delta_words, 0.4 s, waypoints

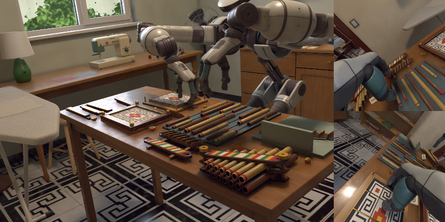R 47 422 1485, -10 99 12, 64 16 -75, 55, tips 21 20 154, 30 96 155, 6 96 155. L 139 288 1094, 0 100 0, 83 0 56, 58, tips 22 -19 153, 30 -97 155, 6 -97 155. Base. Camera 1265, -3 31 95, 99 10 0

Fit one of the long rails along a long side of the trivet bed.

R left 53 up 30 away 4 tipnear 1 cw 9 close 1t500500500i500500500m500500500 L right 0 close 1t500500500i500500500m500500500 B500500500
